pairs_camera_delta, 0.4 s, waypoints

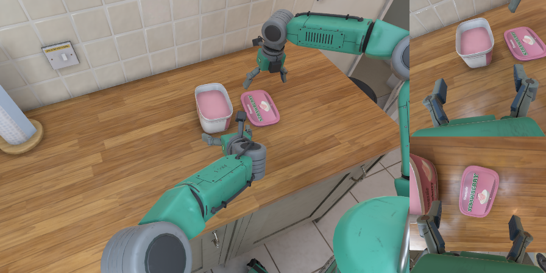R 203 -179 954, 0 58 82, 97 -18 14, 116. L 64 -13 854, -19 -32 93, 97 -19 14, 115. Base. Camera 792, 0 -58 -81

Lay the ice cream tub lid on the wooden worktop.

R: position x=+0 y=-4 z=-5 rotation rx=-0.1 ry=+0.1 rz=-0.1 | L: position x=+1 y=+0 z=-8 rotation rx=-0.3 ry=+0.0 rz=-0.1 | base forward=+0 left=+0 turn_left=+0.0
